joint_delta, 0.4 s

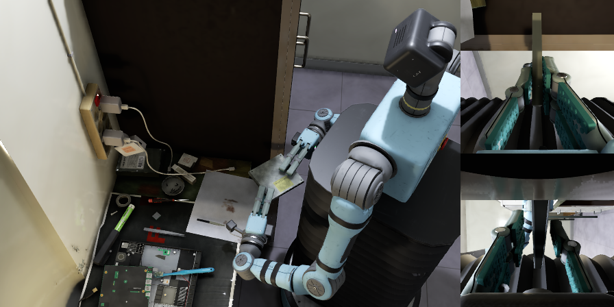R joints 1 -4 71 86 -89 -18, 286 47 776, -1 100 0, -1 0 -100, 32. L joints -10 23 74 -59 79 -25, 299 149 775, 33 -94 0, 0 0 100, 11. Torso joints 302. Camera -108 881 2258, 32 -45 -83, -82 -57 -2

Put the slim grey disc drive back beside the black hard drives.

R498539504537487502500 L526537452536527491489
